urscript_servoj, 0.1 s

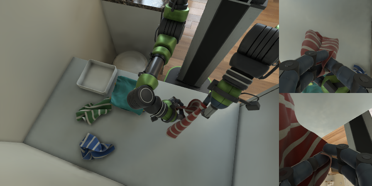R joints -3 15 85 56 -96 154, 481 -53 198, -55 40 -73, -59 -81 0, 0, tips 0 -3 140, 12 5 143, -12 6 144. L joints -31 11 126 -16 -88 -166, 511 11 351, 19 -3 -98, 97 -17 19, 0, tips 0 6 146, 12 -4 146, -12 -3 147. Torso joints 768. Base. Camera 709 -109 831, -32 -20 -93, -43 90 -5
servoj([-0.0443, 0.2696, 1.4796, 0.9837, -1.6754, 2.6864]) # right
rq_move(255) # right
set_thumb([0.000, -0.003, 0.140]) # right
set_index([0.012, 0.005, 0.143]) # right
set_middle([-0.012, 0.006, 0.144]) # right
servoj([-0.5366, 0.1988, 2.2036, -0.2757, -1.5441, -2.9027]) # left
rq_move(255) # left
set_thumb([0.000, 0.006, 0.146]) # left
set_index([0.012, -0.004, 0.146]) # left
set_middle([-0.012, -0.003, 0.147]) # left
set_torso([0.768])
set_base([0.000, 0.000, 0.0000])

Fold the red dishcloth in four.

servoj([-0.0115, 0.1682, 1.6990, 0.8883, -1.6699, 2.7053]) # right
set_thumb([0.000, 0.013, 0.130]) # right
set_index([0.012, -0.010, 0.136]) # right
set_middle([-0.012, -0.009, 0.136]) # right
servoj([-0.5535, 0.1406, 2.2346, -0.3273, -1.5531, -2.8429]) # left
set_thumb([0.000, -0.025, 0.126]) # left
set_index([0.012, 0.020, 0.134]) # left
set_middle([-0.012, 0.020, 0.134]) # left
